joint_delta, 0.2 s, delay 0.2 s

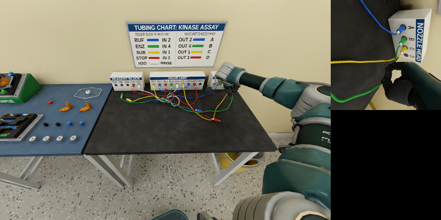R joints 94 70 -106 78 -131 82 -158, 498 -600 79, -52 -52 -68, 84 -45 -30, 0, tips 33 78 94, 29 110 121, 5 40 64, -10 37 59, -22 37 54. Torso joints 663. Base. Head -20 46. Camera 129 -34 535, 65 -24 -72, -34 -94 0

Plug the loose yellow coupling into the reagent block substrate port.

R505505502497514516476500t500500501i500500499m500500500r500500501l500500500 B500500500
